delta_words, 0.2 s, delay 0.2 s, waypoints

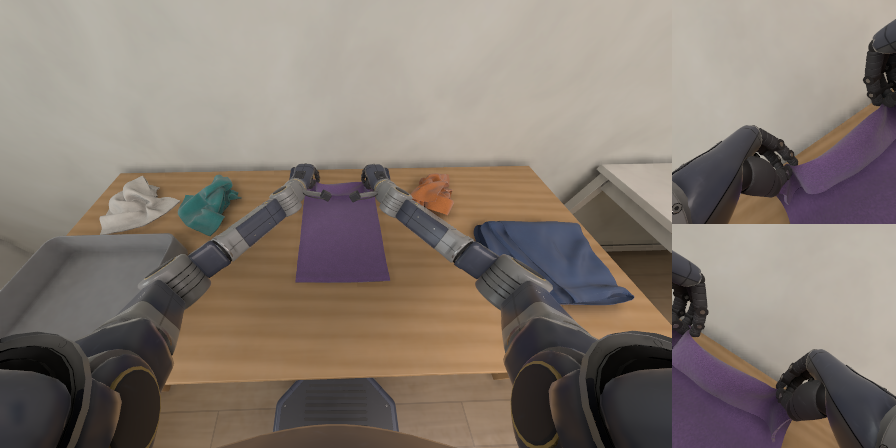R 105 544 618, -15 83 53, -7 -54 84, 0, tips 17 49 121, 20 61 127, 3 55 125, -12 50 122, -27 51 109. L -82 547 624, 15 84 53, -7 54 -84, 0, tips 16 -47 122, 30 -54 125, 4 -56 126, -12 -49 122, -27 -51 109. Base. Head 0 52. Camera 1427, 0 79 62, 100 0 0

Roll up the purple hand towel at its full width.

R left 1 down 9 near 12 tipaway 0t503525485i499475490m501491495r500501500l500500500 L left 1 down 10 near 11 tipaway 0t503473484i490517492m501512494r500499500l500500500 B500500500 E501500
